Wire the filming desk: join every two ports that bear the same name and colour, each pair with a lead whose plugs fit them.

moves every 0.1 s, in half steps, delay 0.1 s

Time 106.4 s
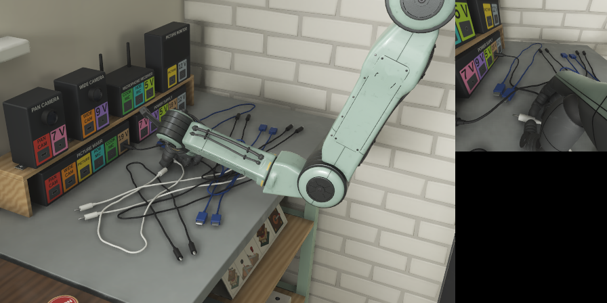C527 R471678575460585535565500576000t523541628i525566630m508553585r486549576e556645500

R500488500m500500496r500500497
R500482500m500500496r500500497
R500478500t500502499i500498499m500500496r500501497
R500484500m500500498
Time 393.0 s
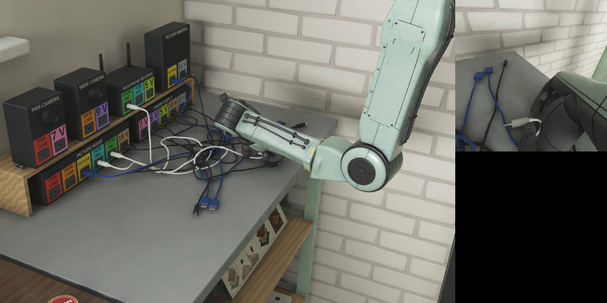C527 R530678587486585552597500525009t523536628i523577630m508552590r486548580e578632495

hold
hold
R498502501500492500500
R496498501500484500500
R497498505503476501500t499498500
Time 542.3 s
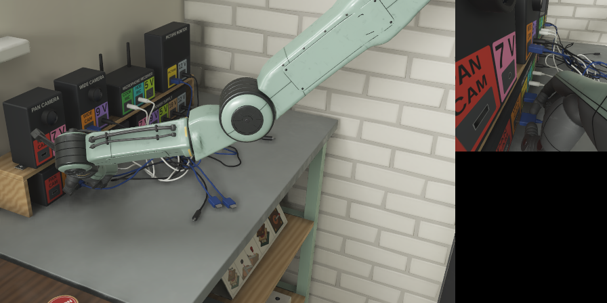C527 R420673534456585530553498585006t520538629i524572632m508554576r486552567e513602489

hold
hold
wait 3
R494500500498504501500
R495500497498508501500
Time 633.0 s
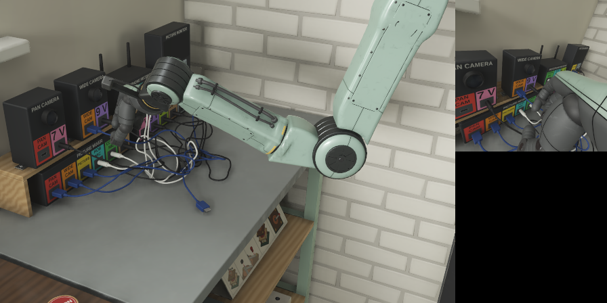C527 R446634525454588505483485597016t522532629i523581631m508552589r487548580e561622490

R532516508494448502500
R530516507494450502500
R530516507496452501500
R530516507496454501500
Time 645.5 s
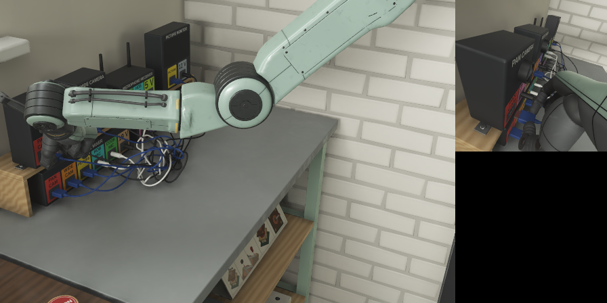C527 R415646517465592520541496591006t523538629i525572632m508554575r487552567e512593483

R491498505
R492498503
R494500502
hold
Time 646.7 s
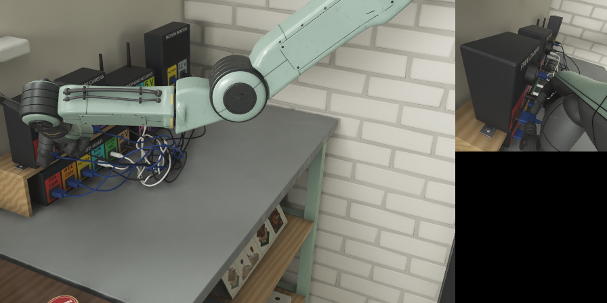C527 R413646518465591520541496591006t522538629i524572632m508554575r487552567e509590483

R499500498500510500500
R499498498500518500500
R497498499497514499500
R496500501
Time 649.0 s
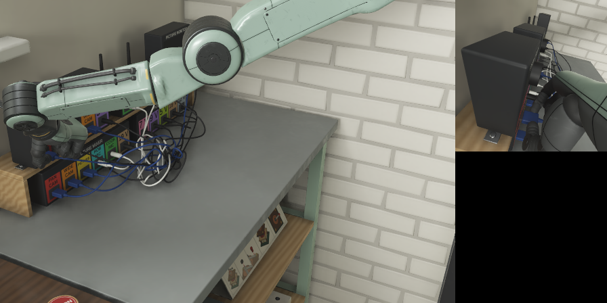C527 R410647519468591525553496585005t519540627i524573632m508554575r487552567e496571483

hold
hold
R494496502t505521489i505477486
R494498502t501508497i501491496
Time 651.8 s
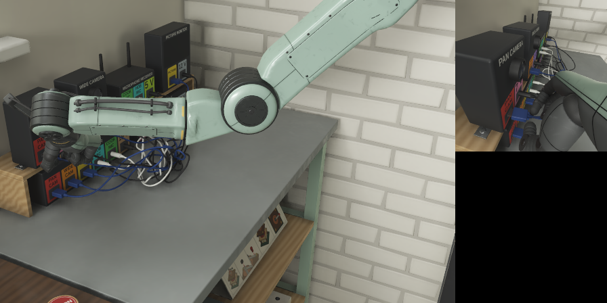C527 R415648517457587524548500588005t522538629i524572631m508552589r487548580e514595482

Rt500503500i500499500
Rt500504500
Rt500504500i500501499
Rt500504500
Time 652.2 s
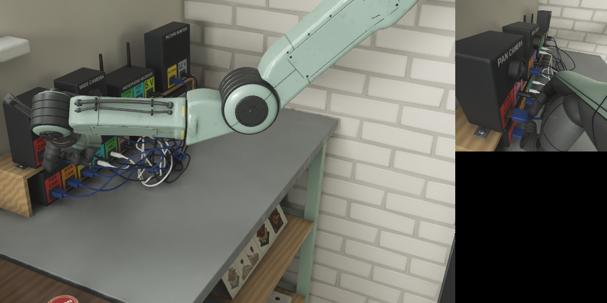C527 R416648517457587524548500588001t522541629i524570632m508552589r487548580e514595482

Rt500504500
Rt500501500
Rt502509494i502489494m500500499r500500498
Rt503518488i504480488m500500496r500500496
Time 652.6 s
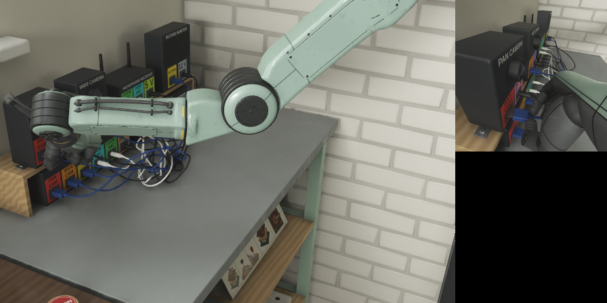C527 R415648517457587524548500588000t522544629i524572631m508552589r487548580e514595482

Rt503518489
Rm500500496r500500496
Rt503521487i505478486m500500496r500500497
Rt503524485i505476484m500500496r500500497
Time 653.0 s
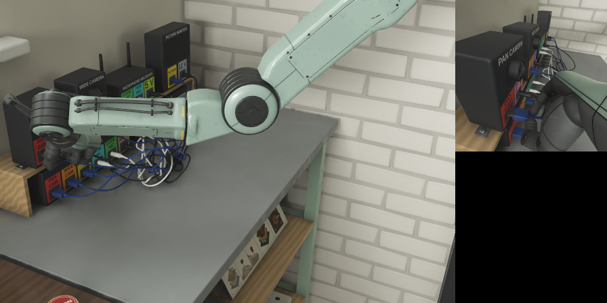C527 R415648516457587524548500588000t523544628i524571631m508552585r487548576e514595482

Rt504526483i506474482m500500496r500501497
Rt504528481i506472480m500500496r500501497
R499500503499502498500m500500496r500501497
R498498501501504496500m500500497r500501497
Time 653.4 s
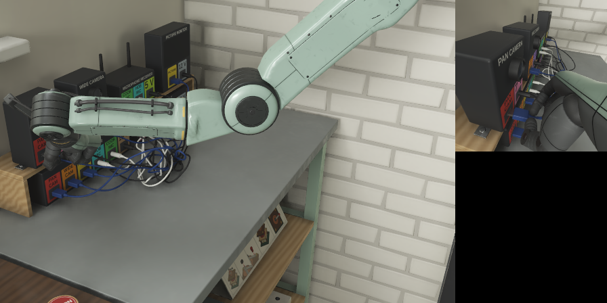C527 R415648516457587524548499588000t523545629i524571632m508552580r487549572e514595482

R496498501501506496500m500501497r500501497
R494498500502506493500
R494496500503508491500t504528481i506471479r500502499
R494496500503510491500
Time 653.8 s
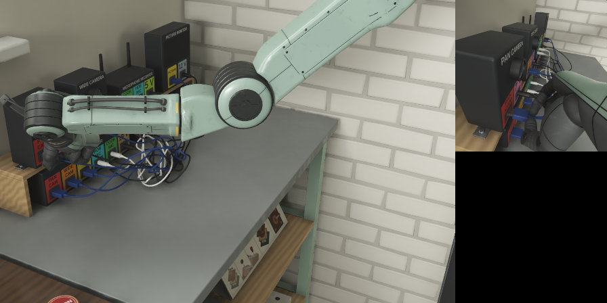C527 R416648516461588527551497586000t523545629i524571632m508553576r487550568e510591481

R494496500501510491500
R494496500501508491500
R496496501502506493500
R497496503i507470477m500501500r500500499
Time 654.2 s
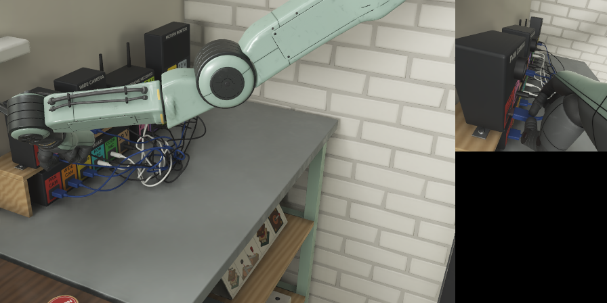C527 R415647516469590531556491582000t523546629i524571633m508553576r487552568e502580480

hold
hold
R497498505498498501500t503524484i506473480
R497498505499496503500t502521488i505476484m500500499
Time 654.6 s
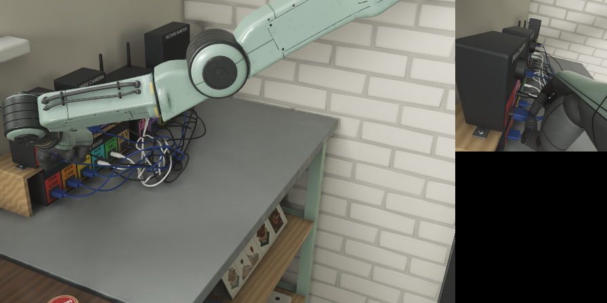C527 R415647515471590532557490582000t523546628i524571633m508554576r487552567e500577479

R500498506499494504500t502517490i505479487
R499496504497492505500t501515491i504481488
R497496505497492505500t501514492i504482489
R497496505499492504500t501513493i503483490
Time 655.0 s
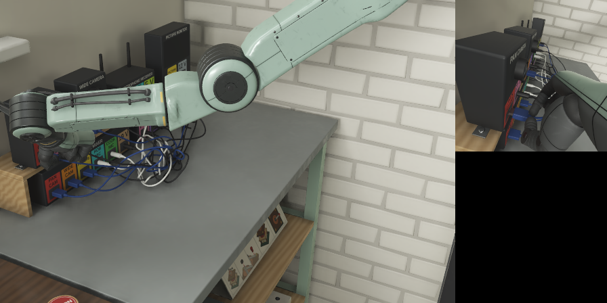C527 R415647515467590529553492585000t523546628i524571633m508554575r487552567e505585480

R497498505499492504500t502512494i503484490
R497498505497492505500t501507497i502490494m500500501
hold
R496500501501498502500
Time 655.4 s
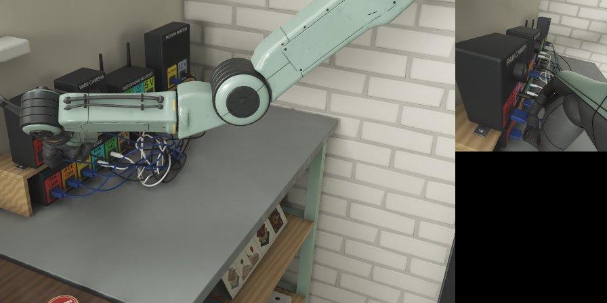C527 R416646516463589526548495588000t523551626i525566630m508554575r487552567e511591481

hold
hold
R494498502t502509496i503488493r500500501
R492498503t503517490i504480487m500499501r500499502
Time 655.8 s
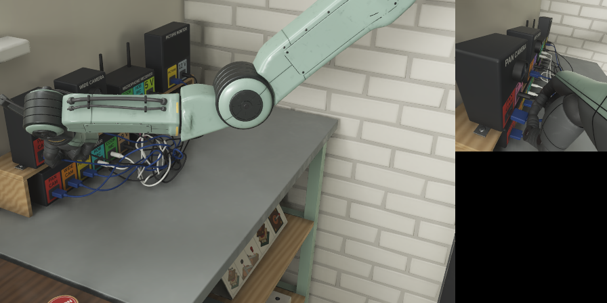C527 R416646516462589526547495588000t522551626i525566630m508554576r487552567e511592481

Rt504522485i504476482r500499501
R488500502t503522485i500479485
R494504502t505522485i503478484
R499500503t506523485m500501500r500501500
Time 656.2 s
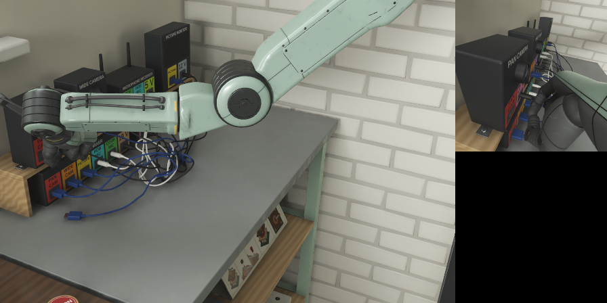C527 R414646516462589526547495588000t521552627i526563629m508553577r487551568e510591481

Rt507523484i505477483m500501499
Rt507524483i505476482r500501499
Rt506523484i505478483m500500498
Rt506520486i505480486m500501497r499501497
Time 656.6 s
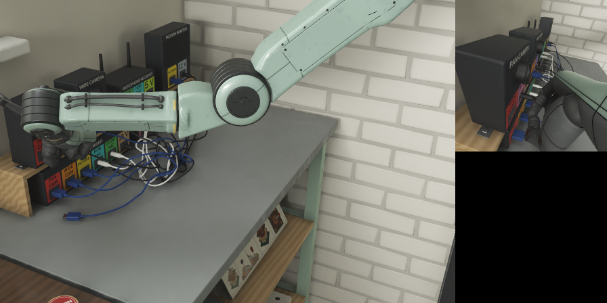C527 R414646517462589526547495588000t520552627i526563629m508554576r487552568e510591481

R512500492500498500500t504511490i503488490m500500501r500499500
R526502483501496502500t502494499i500506498m500498508r500497507
R537512477499486504500t502479501i499520501m500496511r501496512
R541520478499478504500t501477503i498522503m500499512r500498510
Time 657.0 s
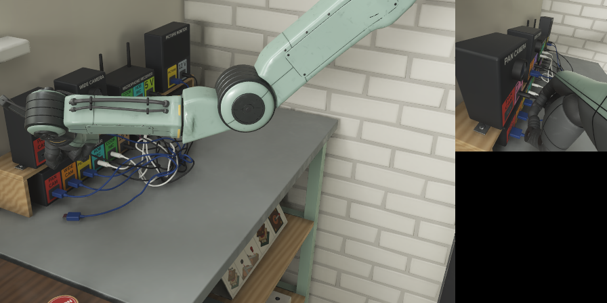C527 R417646515461589525546495589000t520550625i525563628m508554577r486551568e514595481

R544530481499472504500t500482503i498516503r500499507
R543538484498466507500t500493501i499505501m499501505
R542546488499464509500t500499500
R537548492499464509500t500501500i500499500
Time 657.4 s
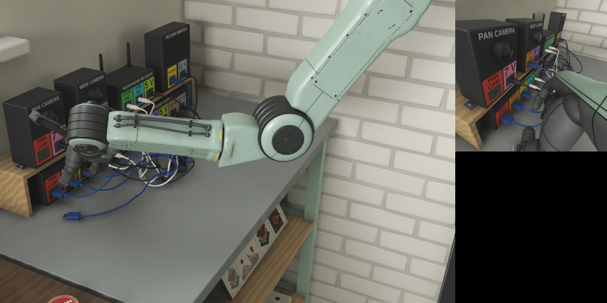C527 R426653510454587515526497596020t522529629i523584631m508552589r487548579e533610482

R530546494498468507500i500499500
R520546497497472505500
R511538501497482505500t501501500i500499500
R503528503
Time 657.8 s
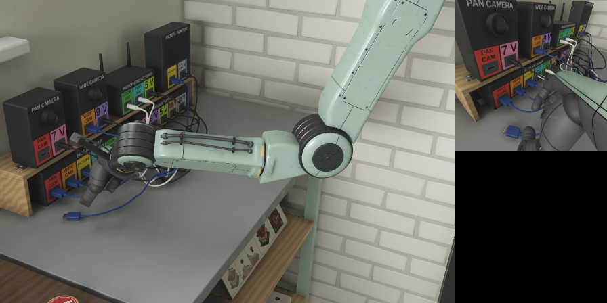C527 R432663508447585501502499600019t522529628i523583631m507552590r487548580e551619485

R498516501500498500500
Rt500501500i499499499
hold
Rt500501500i500499500
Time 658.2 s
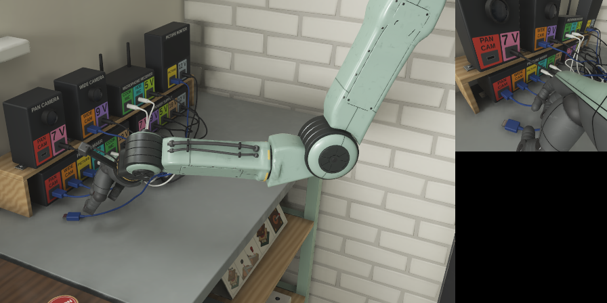C527 R432667508446584499498500600018t522530628i523582630m507552590r487548580e553619486

hold
hold
R500498500e500512500
Re500524500
Re500530500
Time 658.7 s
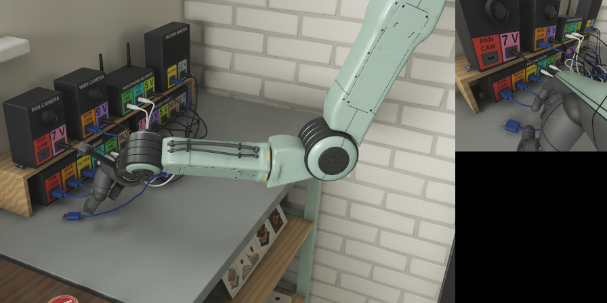C527 R432667508446584499498500600017t522531628i523581631m507552590r487548580e553620486

Re498530501
R500500500e498528501
R500502500e498520501
Re500510500
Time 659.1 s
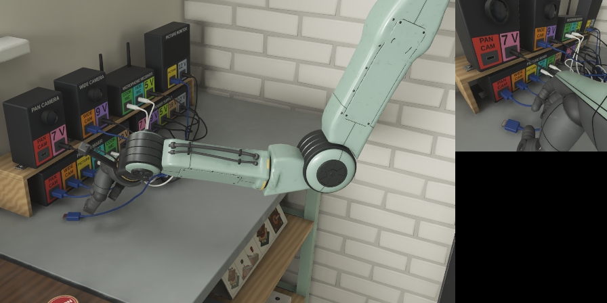C527 R432667508447584499498500600017t522531628i523581631m507552590r487548580e552627486

hold
hold
R490508501
R479516501
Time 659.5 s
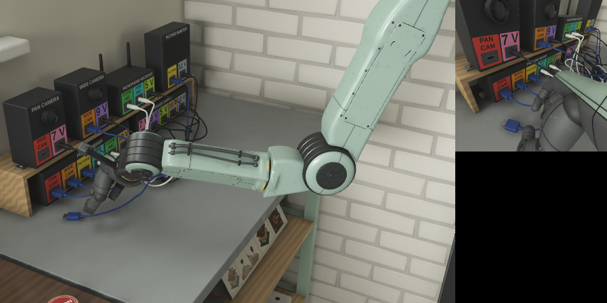C527 R432667508446584499498500600017t522531628i523581631m507552590r487548580e552628486

R470526499
R466534499
R473536501500498500500
R485534501
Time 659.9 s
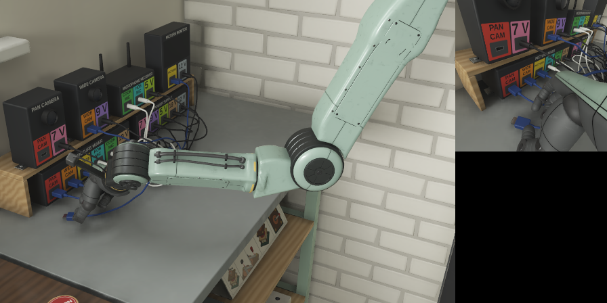C527 R425673508447585499498500600017t522531628i523581631m507552590r487548580e546626485

R496528501
R500518500
R500510500
hold
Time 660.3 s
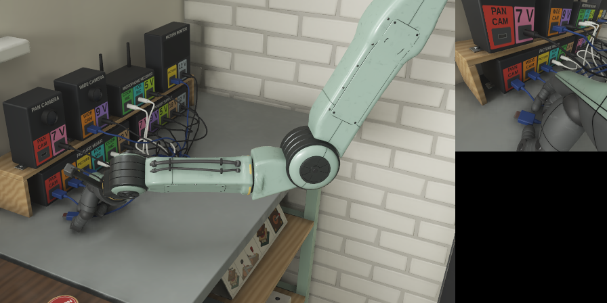C527 R424678508446584499497500600017t522531628i523581631m507552590r487548580e544625485

Ri499500500
hold
Rt500501501i500498500
Rt500504500i501495500
hold
Rt499504500i500495500
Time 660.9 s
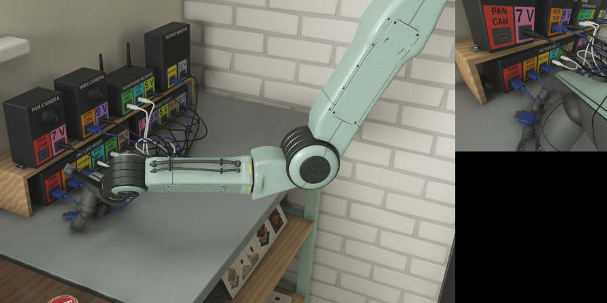C527 R424678508446584499497500600015t523532629i523580631m507552590r487548580e544625485

Ri500495500
Rt499502500i500495500
Rt499502500i500495500
Rt499503500i500494499
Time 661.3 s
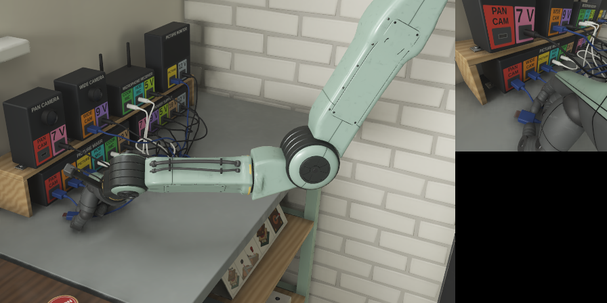C527 R424678508447584499497500600009t523536628i524575631m507552590r487548580e544625485

Rt500504498i501494497m500500499r500500499
R502506499t501516493i503484491m501500497r500501497
Rt503526486i505475484m501500496r500500496
Rt503528485i506473482m500500496
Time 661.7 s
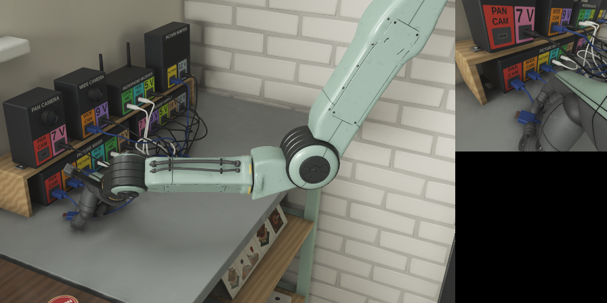C527 R424678508446584499497500600006t523537628i524572631m508552588r487548579e544625485

R502504499m500500496r500500497
R502498499m500500496r500500497
R502492499t504528484i506472481m500500496r500500497
R500482500m500500496r500501497
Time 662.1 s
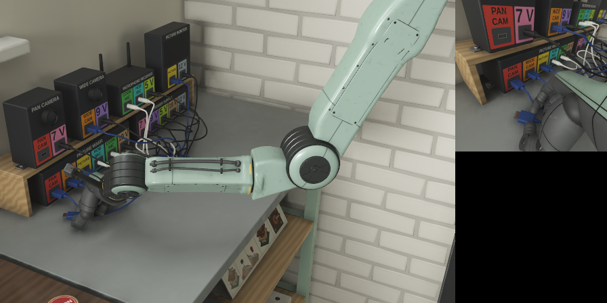C527 R424678508447585499497500600005t522538628i524572631m508552583r487549574e545625485

R502476499t503525486i505474483m500500496r500501497
R507478496501492502500t503522489i505478487m500500496r500501497
R513486489500480500500t502518491i504481489m500500497r500501497
R519488487500470500500t502514494i503484492m500500497r500501497
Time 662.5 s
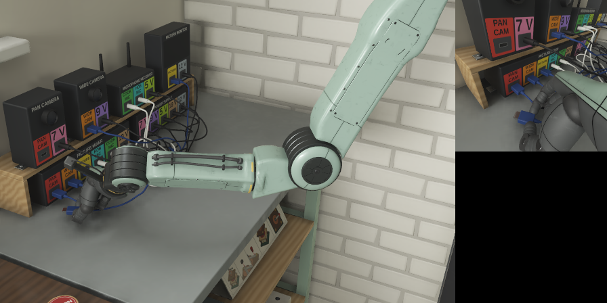C527 R425674507446584498495499600005t522538629i524572632m508552578r487549571e546626486

R520486485498464501500m500501498r500501497
R520486485498462501500t502516493i504483491m500502499r500501498
R516488484501460502500r500502499
R514490485501460502500t502519491i502481488r500501500
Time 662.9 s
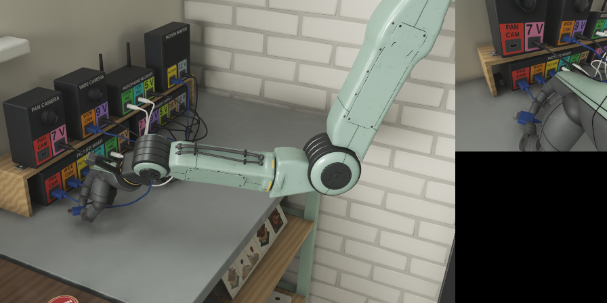C527 R429671503449585484470500595005t522538629i526572632m508553575r487551567e557630488

R514492485500460500500t502516492i498484490
R511492484500460500500t503519490i499481488
R511492484498460501500t504522489i502479486
R511492484498460501500t503519491i501481488
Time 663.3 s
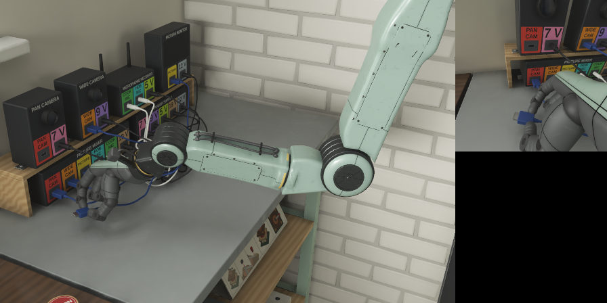C527 R432669499456585470442499582006t522538629i526572632m508554576r487552567e564631490

R509492482500458500500t504522489i505479487
R508492480500458500500t504525487i504476484
R508494478500460500500t504527485i503474482
R506494475500460500500t505530482i507472479
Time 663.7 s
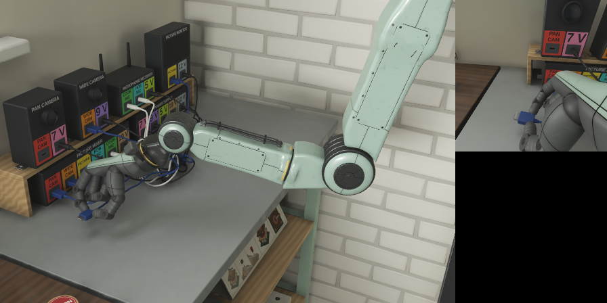C527 R435667494468584457420500560006t522538629i524572632m508554576r487552567e565632492

R503494472500462500500
R499494466500472500500t504527485i505474482
R497496459497482499500t504524487i505477485m500500499r500500499
R494498462t503520490i504481488m500501498r500501498
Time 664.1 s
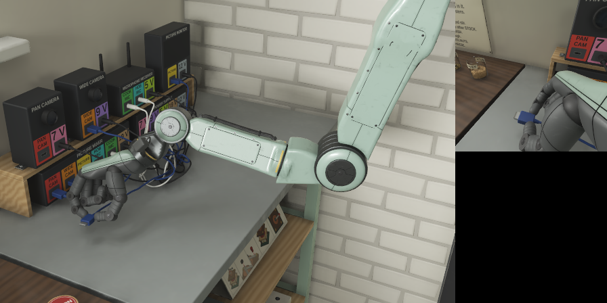C527 R436666488480585451407499537006t522538629i524572632m508554576r487552567e561631494

R492498471t502516493i503484491
R494498483t502517492r499500500
Rt503519490i504481488m500499501r500500501
Rt504522488i505479486
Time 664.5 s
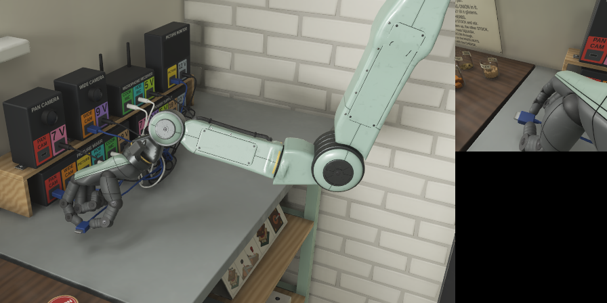C527 R435665482482584449406500533007t522538629i524572632m508555574r486552565e560630493

Rt504525486i505476484r500500501
Rt504528484i506474482m500500501
Rt505530483i507472480
R498500494t505530482
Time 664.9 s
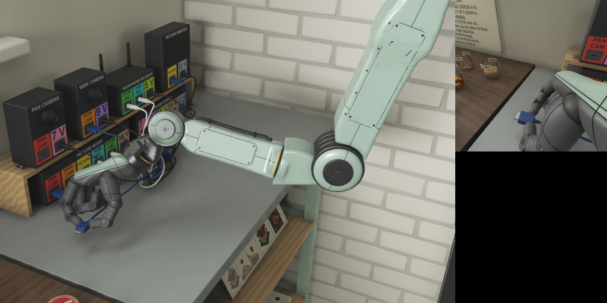C527 R435665482482584449406500533006t522538629i524572632m508554575r486552567e560630493

R496500489
R495500485
R494500483
R494500481
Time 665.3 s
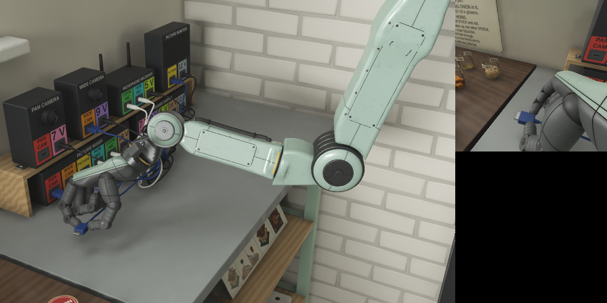C527 R435665480482584449406500533006t522538629i524572632m508554575r486552567e559630492

R494500483
R495498485
R495498485
hold
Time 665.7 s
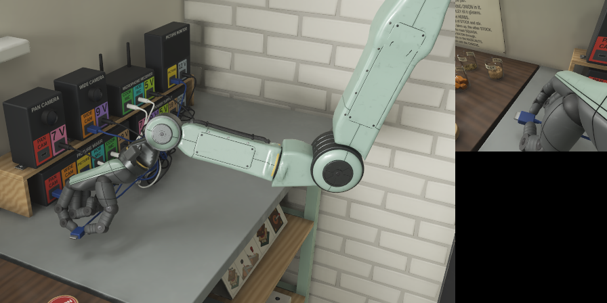C527 R434665477482584449406500533006t522538629i524572632m508554575r486552567e559630492

hold
hold
hold
R497500491
R495500485
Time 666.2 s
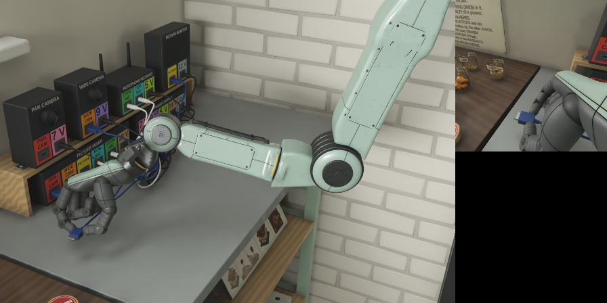C527 R433665476482584449406500533006t522538629i524572632m508554575r486552567e559630491

R494498481
R494498481502502499500
R493498479
R493498479500502500500
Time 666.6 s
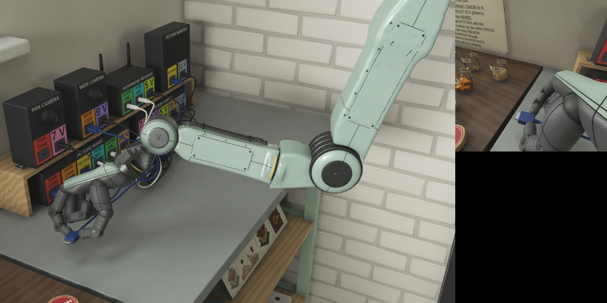C527 R432665472482584450406500534006t522538629i524572632m508554575r486552567e558630490

R494498481
R494498483
hold
R498500494
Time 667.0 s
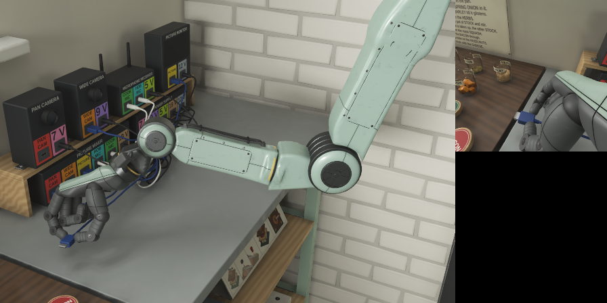C527 R431664469482584450406500535006t522538629i524572632m508554575r486552567e557630490

hold
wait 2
R497498492
R495496485
R492494482
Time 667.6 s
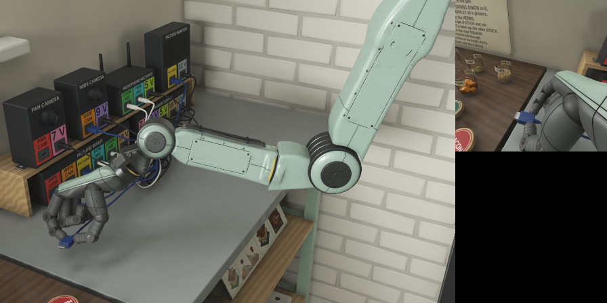C527 R431664468482584449406500535006t522538629i524572632m508554575r486552567e557629489

R491494480
R491494480
R493494485
R494490502
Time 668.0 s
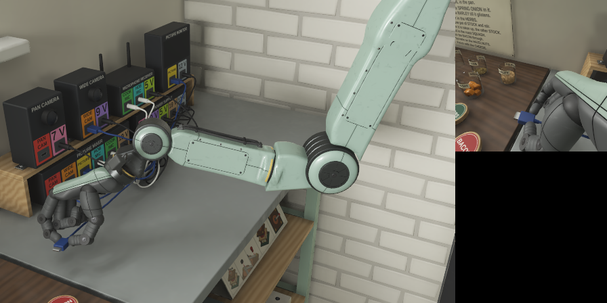C527 R429663464482584449406500535006t522538629i524572632m508554575r486552567e555629488

R493484517500502500500
R492480532500510500500
R492478540500520500500
R494478544502530499500
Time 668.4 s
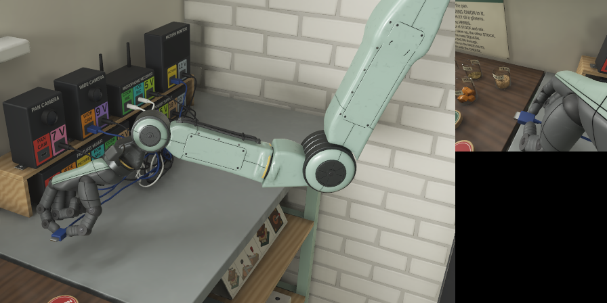C527 R428660469479584450408500539006t522538629i524572632m508554575r486552567e554629489

R496480544504540499500
R499482540504544499500
R497484537502544499500
R497486537502546499500
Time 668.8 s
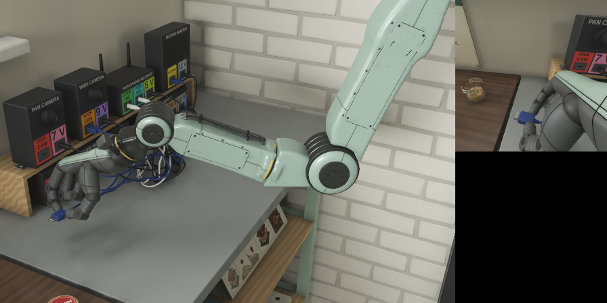C527 R426655478466585459423500564006t522538629i524572632m508554575r486552567e555629488

R496486537504546499500
R497486537503544497500
R497486535501544497500
R495486535502546499500
